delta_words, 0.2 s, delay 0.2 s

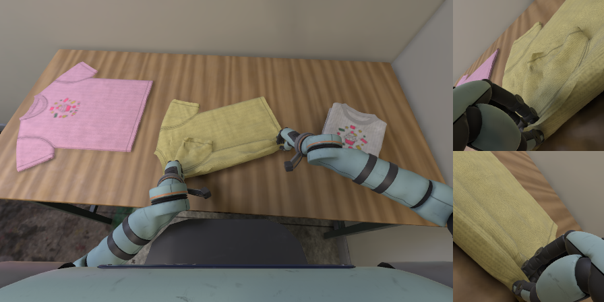R 183 590 332, -4 99 10, -31 -10 94, 0, tips 14 37 103, 17 49 105, 3 47 105. L -144 591 224, -3 99 10, 32 11 -94, 0, tips 14 -37 102, 20 -50 105, 4 -47 104. Base. Head 0 58. Camera 609, 0 88 47, 100 0 0

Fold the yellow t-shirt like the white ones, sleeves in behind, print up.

R right 2 near 4 open 20t498485502i501507500m501509501 L right 2 down 1 near 4 open 21t499516503i497494500m500491501
